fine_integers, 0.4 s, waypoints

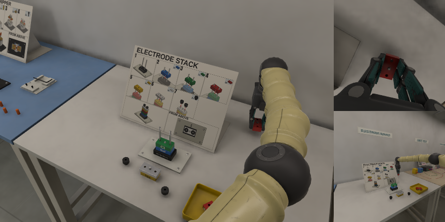R 1032 -233 53, 0 0 -100, 33 -94 0, 31. Base. Camera 200 -351 744, 65 41 -64, 54 -84 1
103184,-23296,5271,-30968,-5232,0,3137,0,0,0

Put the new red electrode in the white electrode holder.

92472,-27755,9654,-29950,-9373,-21,15,18,2,-2
